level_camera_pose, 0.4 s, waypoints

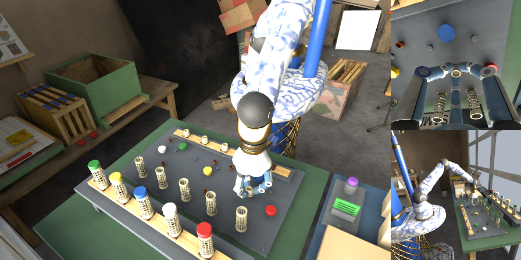R 98 534 431, 0 100 0, 22 0 -97, 13, tips 0 -13 146, 12 7 146, -15 9 146. Base. Camera 566, -5 60 80, 100 9 0
R524633358500600500522500403013t500500500i500500500m500500500 B500500500

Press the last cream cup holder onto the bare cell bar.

R535629370500600501522501403000t500514493i482490489m519489489
